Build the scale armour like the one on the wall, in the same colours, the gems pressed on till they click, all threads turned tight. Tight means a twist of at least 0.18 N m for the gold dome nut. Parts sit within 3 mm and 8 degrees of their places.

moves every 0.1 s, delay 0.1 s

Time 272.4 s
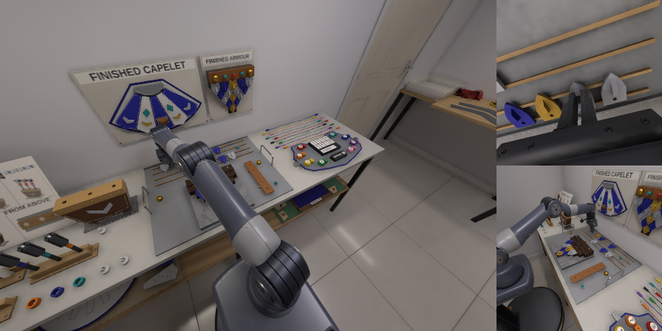C547 R400663403491598518412500453008e463588332

R506491495
R512484490500500501497
R524482481
R534483473
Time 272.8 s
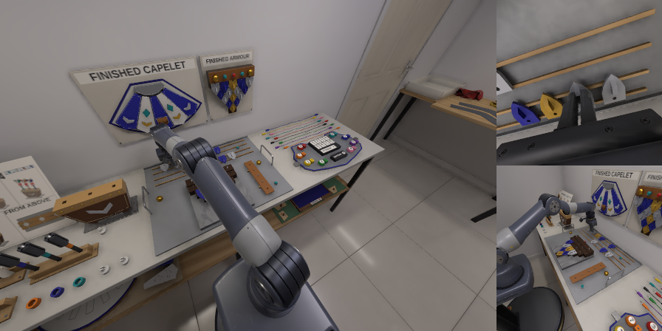C547 R403660401490598518412500453007e465582331

R539483469
R540483468
R540484467
R539485467
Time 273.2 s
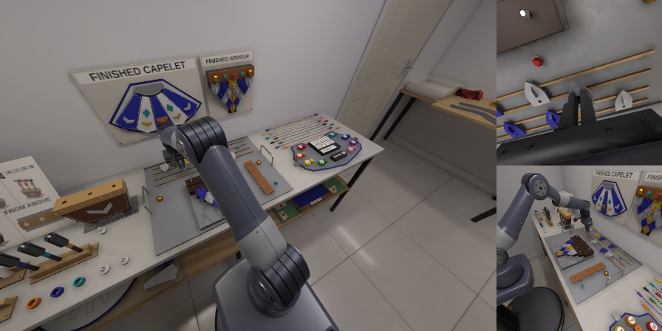C547 R418653388489598518412499453007e475560321

R540488467
R541492467500500499500
R541495467
R541496466
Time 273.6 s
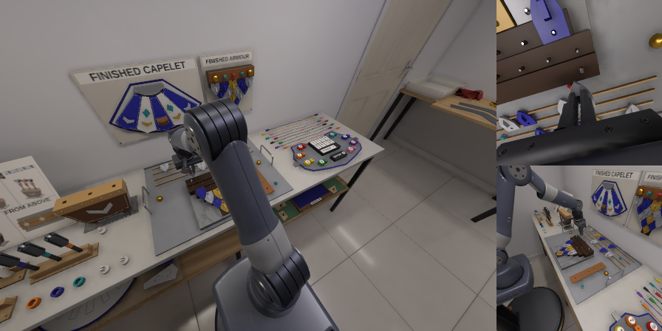C547 R436648374490598519412500452007e487545310

R541499466
R539501468
R532506474
R524509480
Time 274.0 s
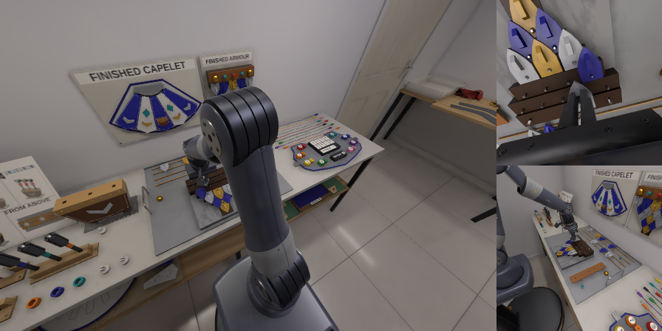C547 R453648360490598519412500452007e499536299

R513506490
hold
R501500500500499500500
hold
